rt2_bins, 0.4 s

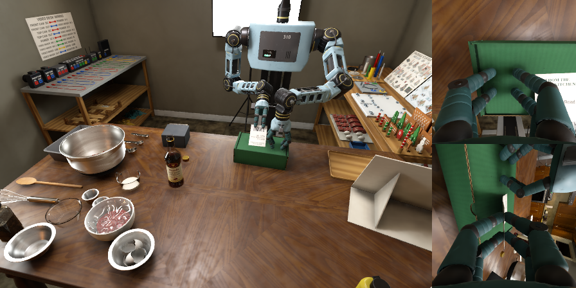R 432 -25 1019, 85 5 -53, 53 3 85, 0, tips 19 -6 130, 19 6 131, -19 6 130, -19 -6 130. L 512 72 983, 1 0 -100, 3 -100 0, 24, tips 18 20 131, 19 -20 131, -19 -20 131, -19 20 131. Base. Camera 1423 59 1581, -79 -24 -56, -29 96 -1

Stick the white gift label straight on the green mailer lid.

0 144 130 138 131 92 123 255 128 128 128 128 128 128 128 128 128 128 128 128 137 116 174 128 128 128 188 128 127 128 128 130 127 128 128 128 128 128 128 128 128 128
